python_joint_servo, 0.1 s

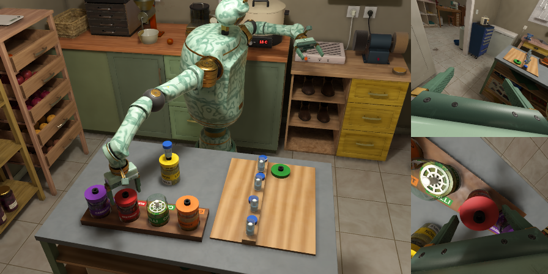R joints 88 113 -108 33 143 -95 156, -24 -826 137, 0 0 -100, -50 -87 0, 98. L joints -44 73 52 114 -57 54 -77, 433 375 266, 61 -72 -34, -76 -65 1, 110. Torso joints 341. Base. Camera 689 -1646 1125, -34 74 -58, 92 39 -3
right.servo_j([1.530, 1.971, -1.880, 0.576, 2.489, -1.653, 2.720])
right.gripper.move(0.098)
left.servo_j([-0.772, 1.271, 0.903, 1.985, -0.993, 0.934, -1.339])
left.gripper.move(0.110)
torso.move(0.341)
base.move(0.000, 0.000, 0.000)

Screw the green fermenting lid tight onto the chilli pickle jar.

right.servo_j([1.433, 2.039, -1.771, 0.734, 2.466, -1.648, 2.749])
left.servo_j([-0.772, 1.270, 0.902, 1.984, -0.992, 0.935, -1.341])
